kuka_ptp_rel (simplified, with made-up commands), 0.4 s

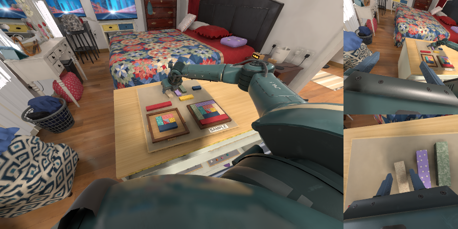R joints 83 49 -94 77 -112 51 36, 648 -326 842, 54 1 -84, 1 -100 0, 46. L joints 32 77 63 142 -59 105 42, 223 295 1209, 85 -29 -45, -33 -94 -1, 110. Torso joints 329. Base. Head -30 46. Camera 100 -40 1258, 60 -35 -72, -50 -87 0

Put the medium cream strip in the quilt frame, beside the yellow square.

R: PTP_REL {A1 -0.57, A2 -0.45, A3 -0.10, A4 -0.68, A5 -0.22, A6 -0.60, A7 0.02}
L: PTP_REL {A1 -0.06, A2 -0.03, A3 -0.08, A4 0.00, A5 -0.10, A6 -0.03, A7 -0.05}
